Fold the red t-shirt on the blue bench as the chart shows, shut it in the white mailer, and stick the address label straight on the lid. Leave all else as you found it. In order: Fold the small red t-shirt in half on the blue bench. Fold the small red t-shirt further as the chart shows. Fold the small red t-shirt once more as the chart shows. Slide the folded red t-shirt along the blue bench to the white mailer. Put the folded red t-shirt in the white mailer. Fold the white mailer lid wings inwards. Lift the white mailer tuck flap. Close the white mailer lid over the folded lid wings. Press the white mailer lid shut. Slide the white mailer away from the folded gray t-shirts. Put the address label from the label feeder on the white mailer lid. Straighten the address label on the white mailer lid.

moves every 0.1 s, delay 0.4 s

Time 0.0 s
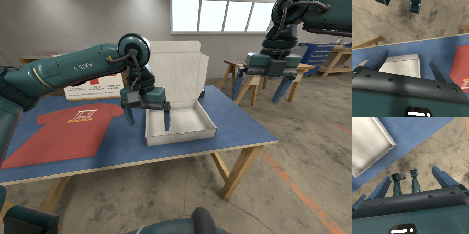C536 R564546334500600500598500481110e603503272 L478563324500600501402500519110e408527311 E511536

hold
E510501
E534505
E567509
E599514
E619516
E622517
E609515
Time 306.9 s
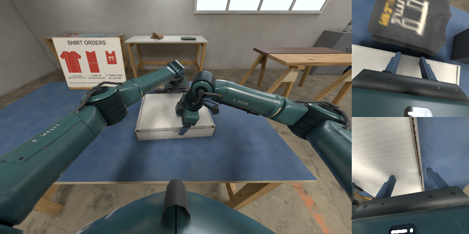C542 R506592339472594520506522403082e590554304 L498589405496580559600501507050e457546312 E500542

R500505501
R500506501
R500506501 L500508500
R500506501
R500506501
R500505501 L500508500
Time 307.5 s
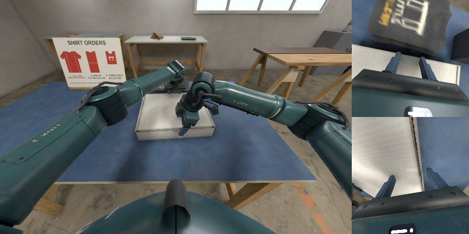C542 R506593339473594520506522403082e590554304 L498589405496580559600501507050e457546312 E500542

hold
hold
R501494499499500499497 L500507500
R501485498499500500493 L500504500
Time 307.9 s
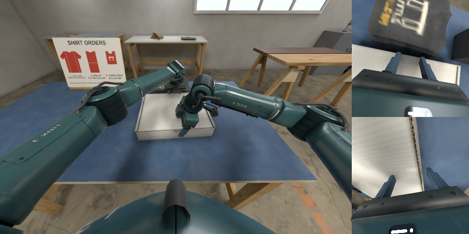C542 R506595339472594520506522403082e590555304 L498589405496580559600501507050e457546312 E500542

R501478499 L500502500
R505476500502499501496 L500501500499500499507
R512476504507499501500
R520479508511499502495 L498501501500500500509
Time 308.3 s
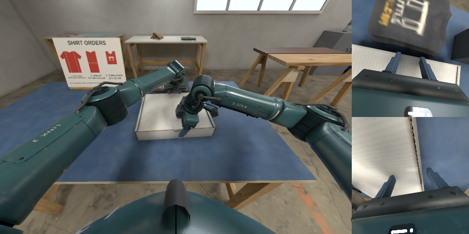C542 R506594339473594520506522403080e591555304 L498589405495580559600501507050e457546312 E500542

R529481513512498503500 L497500503
R536483515512498503495 L497500504500500500506
R541485518512498503500 L498500504
R543487519512498503495 L498500504500500500506
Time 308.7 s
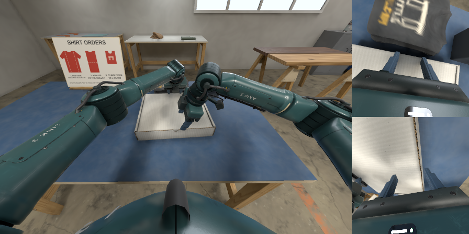C542 R508584339472593524507527404071e593550303 L498589405496581559600500506057e457546311 E500542

R543490521512498503500 L498500504
R541493521512498503496 L499500503500500500504
R538496522513498504500 L498500503
R535499523514498504495 L498500503
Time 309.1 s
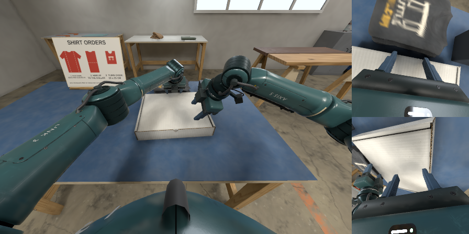C542 R523577345467586539508544411061e607549294 L496589406496581559600500506069e458545311 E500542

R534502525515499503500 L499501503
R534504527515499504496 L499501503500500500505
R534507529515498504500 L499501503
R532510530515498504496 L499500503500500500503
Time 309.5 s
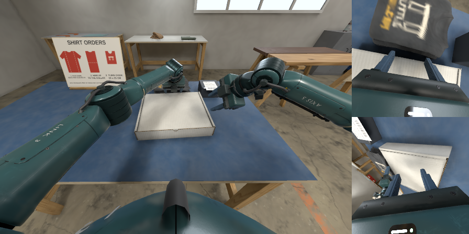C542 R541573354461575553508560421052e620550280 L496589408496581558600500507079e460545311 E500542

R526511532516498504500e503506492 L499500503
R521511533516498504496 L499501502
R513511533514498503500 L499502501
R506512533512498503497 L500502501
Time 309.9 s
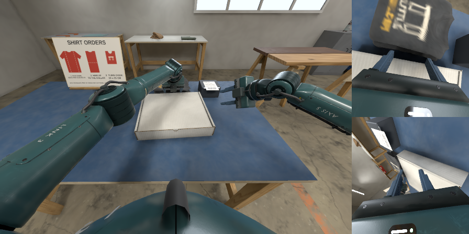C542 R556575365456560567506577436043e626553270 L495589409496581558600500507084e463545310 E500542

R501514534511499502500 L500503501
R500515534509499502500 L500504500
R499515533507499502500 L499505500
R499515531506499501496 L499505500
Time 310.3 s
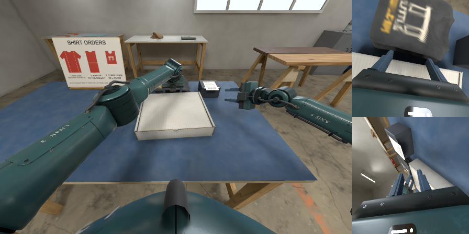C542 R565580379451541577504589455035e625557270 L495590410496581558600500506087e465544310 E500542

R499513525506499501500 L501504500
R499510518504500501500 L501504500
R499506510502500500500 L501504499500500500500
R499502504 L500503499
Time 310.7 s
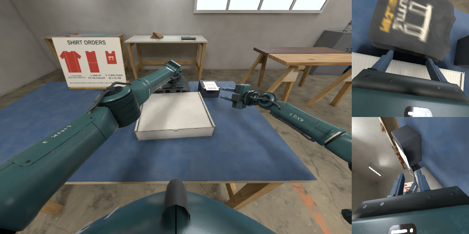C542 R565586393448529580501594467032e616567278 L494591410496581558600500507087e467545309 E500542

L500503499
hold
hold
R499499502 L500503497
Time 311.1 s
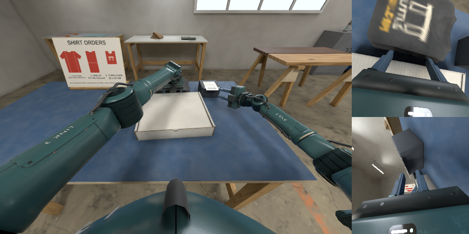C542 R565590402447523581500596473028e607575283 L495592410496581559600500507087e467545309 E500542

R498500503 L501503494
R496501504 L501503491499501500500
R496501505 L501503489
R495500506 L500502487499501500500
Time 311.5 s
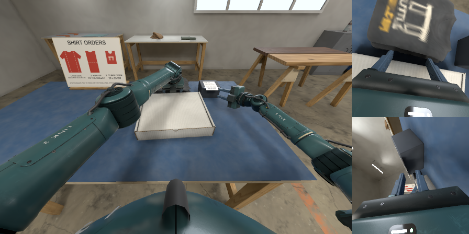C542 R565590402447523582501596473028e607575283 L495592410496581559600500507087e466545309 E500542

R495500507501500501497 L500502486499501500500
R495501507 L500502486499501500500
R495501507 L501502486499502500500
R495500507 L501502486
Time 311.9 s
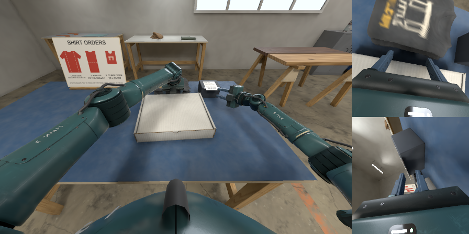C542 R564590403447523582501596473028e606575285 L495592407497581559600500506087e457547311 E500542

R494500507 L501502486
R495501507 L501502486500501500500
R495501507500500500497 L501502486
R495501507 L500502486499501501500
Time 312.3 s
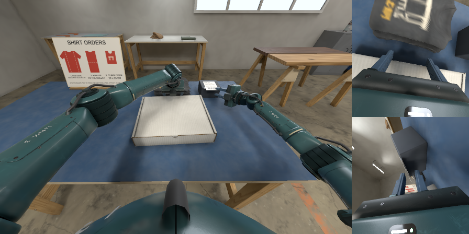C542 R562590406447522582500596474025e602576287 L495592401498581559600500504087e448548312 E500542

R495500507 L501502486499502501500
R496500507 L501502487
R496500506 L500502488
R496501504 L500502490499501500500
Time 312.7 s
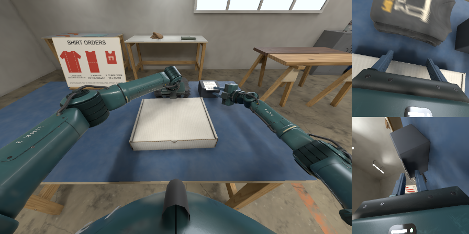C542 R559590409447522582500596474023e599576290 L496592396499580559600499503087e442549312 E500542

R498500503501500500500 L500502493
R499500502 L500502496
hold
hold
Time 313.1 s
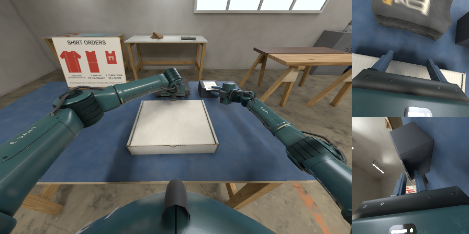C542 R557590412447522582500597474022e595575293 L496592390500581559600500501087e438549312 E500542

hold
hold
hold
R500501501
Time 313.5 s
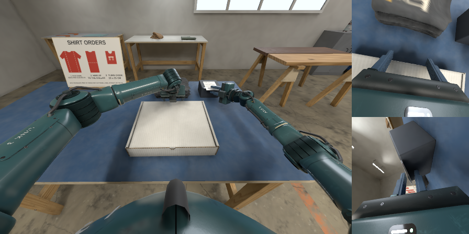C542 R557590413447521582500597475022e594575294 L496592389500581559600500500087e436549312 E500542

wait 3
R500500500500500500494
hold
R501501500500500500494
R501502500499500500494
hold
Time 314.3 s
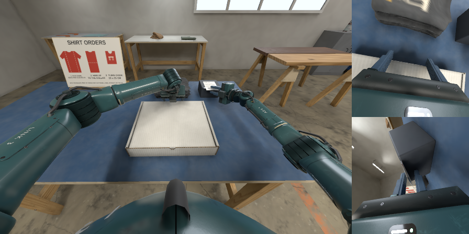C542 R557591413447521582500597475022e593576294 L496592389500581559600500500087e436549312 E500542

R500504499
R500504499499500500496
hold
R501506499499500499497
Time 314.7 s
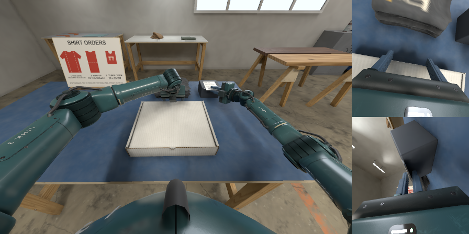C542 R557590414447521582500597475012e593575294 L496592389500581559600500500087e437549312 E500542

hold
hold
R500507499498500500500
hold
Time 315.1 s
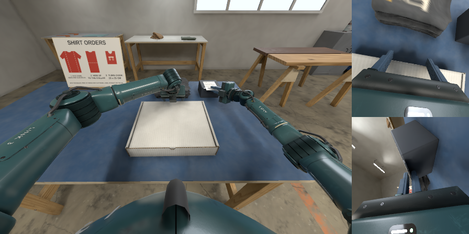C542 R557589414447520582499597476006e594575294 L496592389500581559600500500087e437549312 E500542

hold
R501504499
R501502499
R500499499
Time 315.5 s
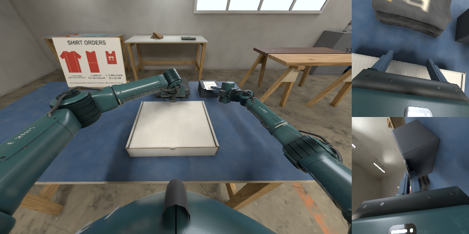C542 R557589414447520582500597476006e594575294 L497592389500581559600500500087e437549312 E500542

R500496499
R500493499
R500490499
R500487499
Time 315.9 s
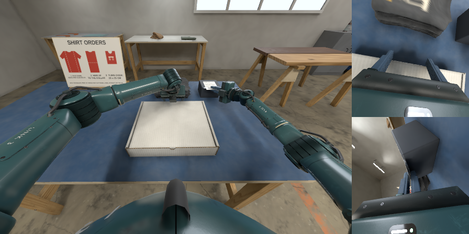C542 R557589413447521582500597475006e594575294 L497592388500581559600500500087e437549312 E500542

R500484499
hold
hold
hold
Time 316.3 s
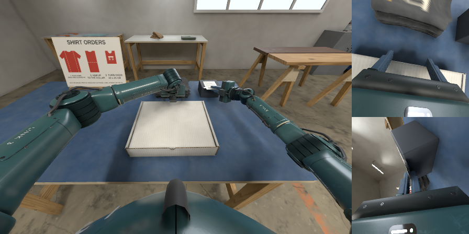C542 R557589413447523582501596473006e595574293 L496592388500581558600500500087e436549312 E500542

R501492499
R501496499
R501500499
R501502500501500501511
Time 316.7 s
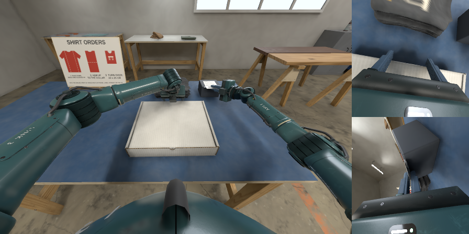C542 R557588413447524582501596472006e596573294 L496592388500581558600500500087e436549312 E500542

R501502500
hold
R499503500500500500500
hold
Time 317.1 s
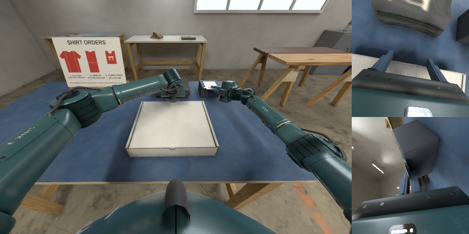C542 R557588413447522582500597474006e595574294 L496592388500581558600500500087e437549312 E500542

R499502498
R500501496
R500501495
R500500495
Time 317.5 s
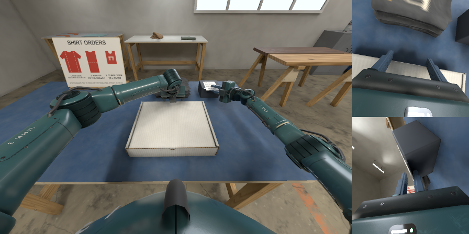C542 R557589413447521582500597474017e595574294 L496592388500581559600500500087e437549312 E500542

R500501497
R500501499
hold
hold
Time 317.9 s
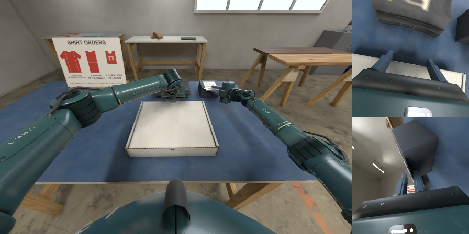C542 R557589411447521582500597474017e596575292 L497592388500581559600500500087e437549312 E500542

R500500500500500500493
hold
hold
R500500500500500500497
hold
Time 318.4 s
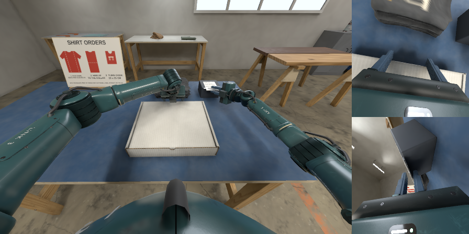C542 R557589411447522582500597474017e597575292 L497592388500581559600500500087e437549312 E500542

R500502500500500500497
hold
hold
hold
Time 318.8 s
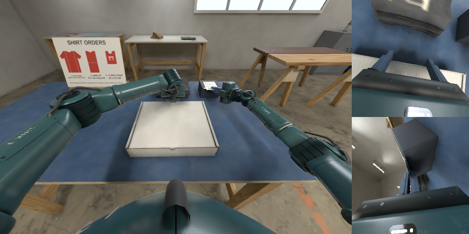C542 R557588411447521582500597475003e597575292 L497592388500581559600500500087e437549312 E500542

hold
R500502500
R500499500
hold
R500499500499500500500
hold
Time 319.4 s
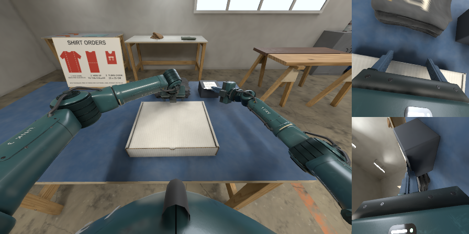C542 R557588411447520582500597476000e597575292 L497592388500581559600500500087e437549312 E500542

hold
R500499500
R500497500
R500495500
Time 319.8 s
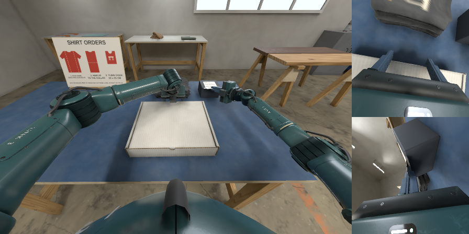C542 R557587411447522582500597475000e598574292 L496592388500581558600500500087e436549312 E500542

R500494500
R500494499
R500494499
R500494500
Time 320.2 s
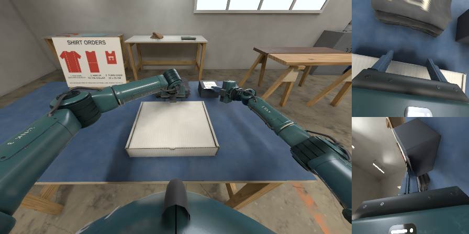C542 R557587411447522582500597474000e598574292 L496593388500581558600500500087e437549312 E500542

R500494500
R500494500
R500494500
R500495500
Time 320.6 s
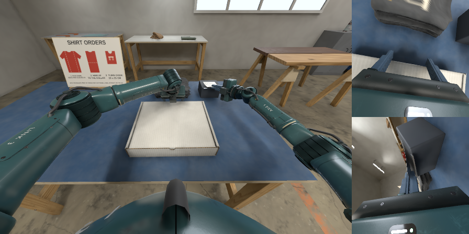C542 R557584411447522582500597474000e599572292 L496593388500581558600500500087e437549312 E500542

R501495500
R501494500
R500495500
R499497500
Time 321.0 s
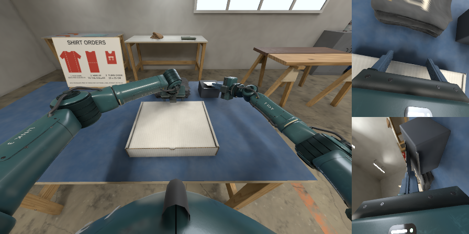C542 R557582411447522582500597474000e600571292 L497593388500581558600500500087e437549312 E500542

hold
hold
R500493499 L500495500
R500485498499500500500 L499489500498500500493
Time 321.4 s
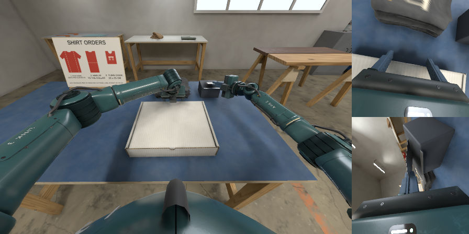C542 R557579411447522582500597474000e600570292 L496593388500581558600500500087e437549312 E500542

R500478496498500500500 L499482501496500500500
R500475494497500500500 L498480500495500500492
R500477490497500500500 L497479499495500500500
R499481486496500500500 L494480498494500500495
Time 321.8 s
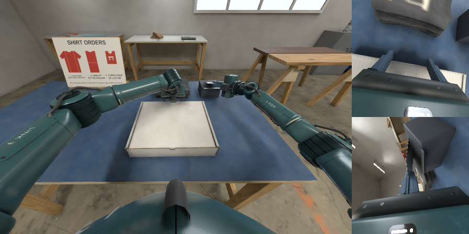C542 R557578411447522582500597474000e601569292 L496592388500581558600500500087e437549312 E500542

R495486481496499500500 L492481497493500500500
R491488476495499500500 L490482495493500500495
R487490471495500500500e519481487 L489483493492500500500
R485491468495500500500 L487485492492500500495
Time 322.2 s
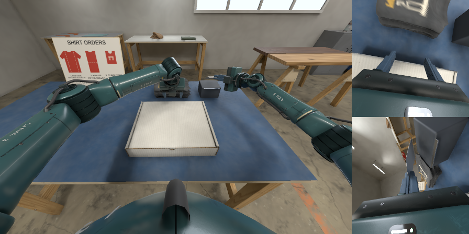C542 R557568408447524581500596471000e606562291 L496584388500585553600500500074e438544312 E500542

R483494467495500500500 L487487492492500501500
R481495467494500500500 L489488491492500501495
R481497469495500500500 L492489491493500500500
R481499472495499500500 L493491492493500500497
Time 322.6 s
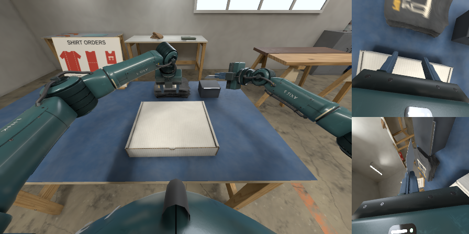C542 R553563398447530579500594465000e613554287 L492576386500590543600500500064e437539313 E500542

R479500475496499500500 L495492493493500500500
R478499476497500500500 L497492493493500500497
R477500477497500500500 L497493492494500500500
R475500478497500500500 L497494492494500500496
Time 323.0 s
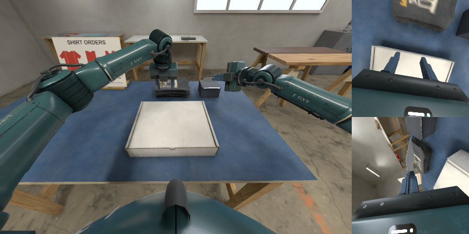C542 R545560384447536577500591458000e618551282 L487570382500594533600500500054e436536312 E500542

R473500479497500500500 L497494493493500500500
R472500479497499500500 L498494493493500500497
R473501479497499500500 L498495493493500500500
R473501479497500500500 L499496492493500500500
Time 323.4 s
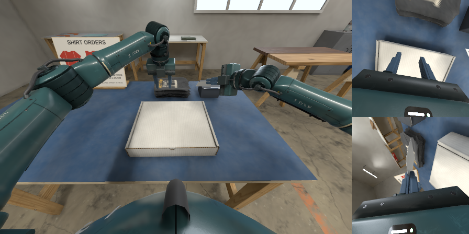C542 R536560374447540575500588453000e619551281 L485567379500597523600500500048e437533312 E500542

R474500479498500500500 L499498493494500501500
R474500479498500500500 L500499493495500501497
R475502479 L501500493496500500500
R475503479499500500500e488503511 L502501494497499500500
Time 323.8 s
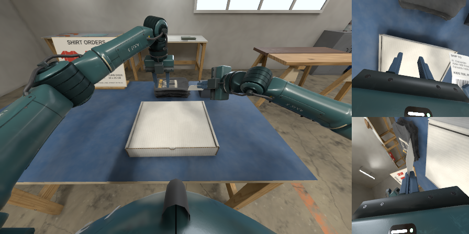C542 R524560364447543573501586449000e616552285 L484565376501599513600499500041e440531312 E500542

R475505479499499500500e487502511 L502502494498499500500
R475506479499499500500 L504502494498500500500
R476507481 L504502494498500500500
R479506483 L505502495498500500497
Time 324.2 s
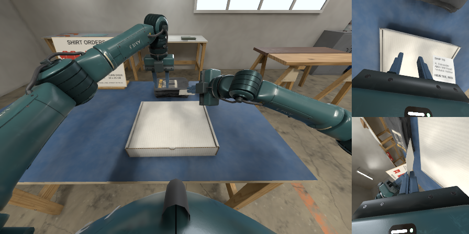C542 R513560356447545572500585447000e610554290 L484564373500600506600500500038e442531312 E500542

R484505486 L504502496498500500497
R488504490 L503502497
R493503495499500500500
hold
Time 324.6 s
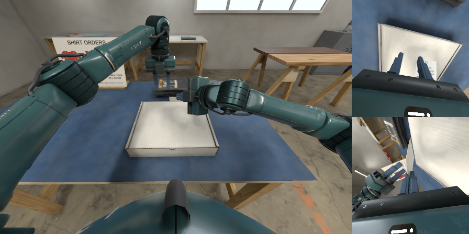C542 R503563347446546571501584446000e604556295 L486565370500600502600500501038e442531312 E500542

L500500500
hold
hold
hold
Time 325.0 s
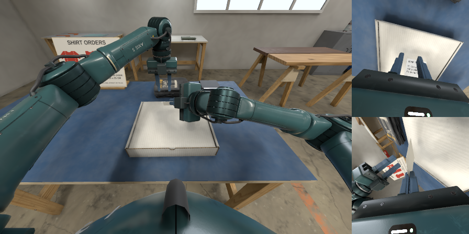C542 R497565342446546571501584446000e599558298 L487566369500600501600500501035e443532312 E500542

R501502501 L501501499
R501506502 L502502499
R501509503 L503504498
R501510503 L504505497
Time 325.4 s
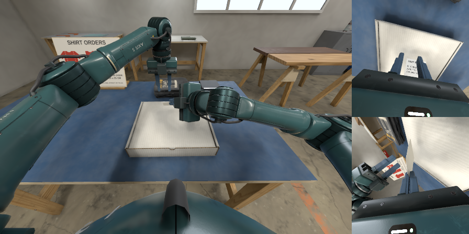C542 R497565342446546571500584445000e599558298 L487566369500600501600500501035e443532312 E500542

R501511503 L504506497499500500500
R502512502 L504506496
R502512501 L505507496
R501511501 L505508495
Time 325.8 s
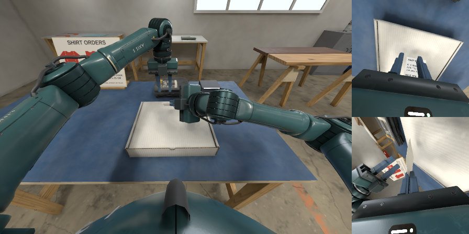C542 R498567343446546571501584445000e599559297 L488567368500600501600500501035e442532312 E500542

R500510501 L505508495
R500509500 L504508496
R500508498 L504508495
R501507497499500500500 L504508494
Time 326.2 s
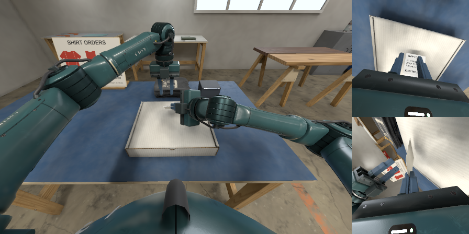C542 R498572344446546571501584445000e600562295 L490569367500600500600500501035e442534313 E500542

R500507495498500500500 L505509494
R500507493498500500500 L505510494
R500506493498500500500 L504510494
R500506494498500500500 L503510494
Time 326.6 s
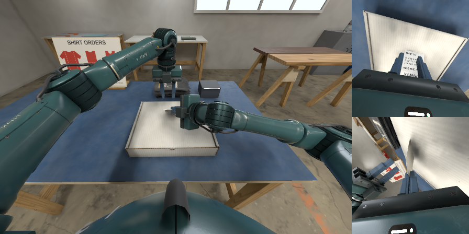C542 R498576344446546571500584445000e601565294 L492573365500600500600500501035e442536313 E500542

R500507495498500500500 L503510494
R500507496497500500500 L503510495
R500507497497500500500 L503510495
R500507497497500500500 L503510495
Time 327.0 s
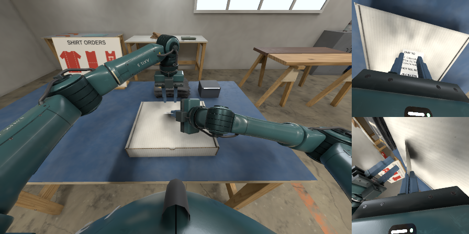C542 R498578341446548569500582443000e601566294 L494577362500600500600500501035e440539313 E500542

R500507497497500500500 L502509495
R500506498497500500500 L502508496
R500505499497500500500e501497501 L501507497
R500504500 L501505498
